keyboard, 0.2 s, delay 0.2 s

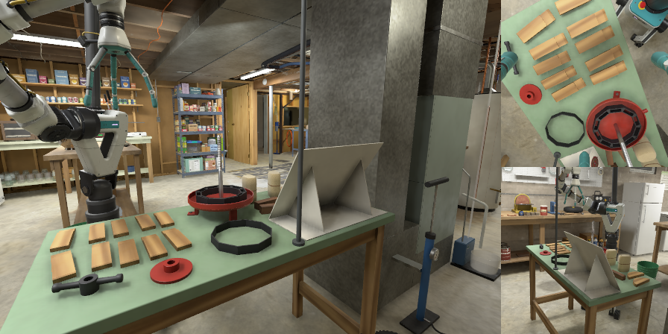R -380 -59 739, 0 100 0, 41 0 91, 175, tips 0 -96 200, 83 48 200, -83 48 200. Base. Camera 342, 0 18 98, 100 1 0

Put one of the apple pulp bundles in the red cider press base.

B 35 53 -1.4
